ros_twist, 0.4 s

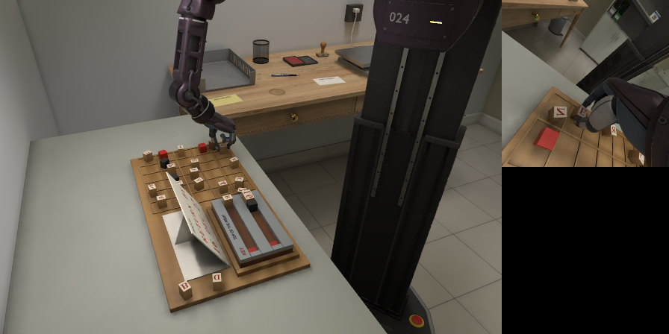R 134 -433 37, 0 0 -100, -75 66 0, 8, tips 13 24 104, 13 52 105, 5 36 62, -8 34 55, -18 33 50. Base. Camera 874 130 591, -70 -44 -56, -54 84 0

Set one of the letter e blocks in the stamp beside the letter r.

twist: {linear: {x: 0.001, y: 0.000, z: 0.018}, angular: {x: 0.00, y: 0.00, z: 0.00}}
gripper: {position: 0.000}
thumb: {thumb_x: 0.003, thumb_y: 0.020, thumb_z: -0.008}
index: {index_x: 0.004, index_y: -0.018, index_z: -0.009}
middle: {middle_x: 0.000, middle_y: 0.000, middle_z: -0.007}
ring: {ring_x: 0.000, ring_y: 0.001, ring_z: -0.010}
little: {little_x: 0.002, little_y: 0.000, little_z: -0.004}
cmd_vel: {linear: {x: 0.000, y: 0.000}, angular: {z: 0.000}}
